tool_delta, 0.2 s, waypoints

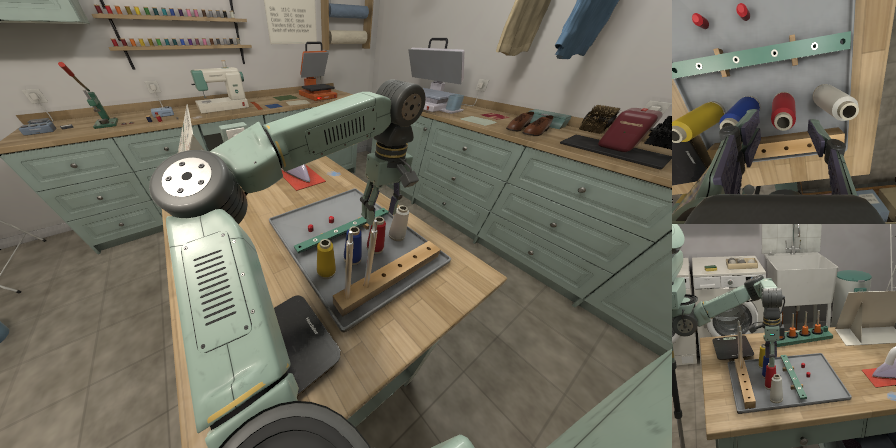R 113 339 456, -1 100 0, 91 0 41, 62. Base. Head -24 40. Camera 1356, 0 64 77, 100 0 0

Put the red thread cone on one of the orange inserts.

R500499532500500501500 B500500500 E501500
